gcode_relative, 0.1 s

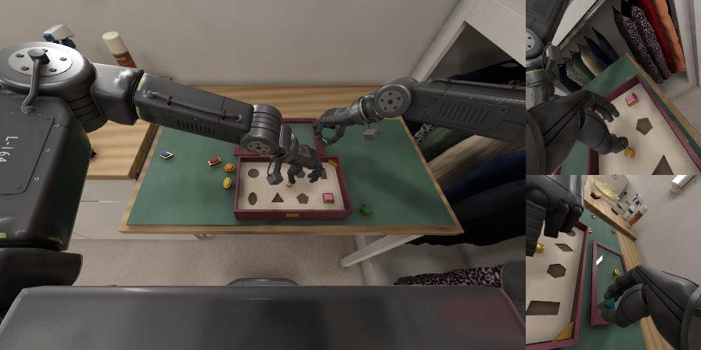R 518 -181 111, 3 3 -100, 53 85 4, 15, tips 12 22 104, 20 47 105, 5 52 105, -8 34 49, -18 33 45. L 385 -101 110, -1 -2 -100, -19 98 -2, 34, tips 13 -16 105, 20 -63 106, 5 -63 105, -9 -34 51, -18 -34 46. Base. Head 0 57. Camera 124 -2 538, 54 0 -84, 0 -100 0

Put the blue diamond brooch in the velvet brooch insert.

T1 G91 G1 X-13.1 Y11.5 Z0.6 A-0.1 B0.1 C4.9 S0.5
T2 G91 G1 X8.5 Y25.2 Z0.1 A-0.1 B-0.1 C3.0 S33.9
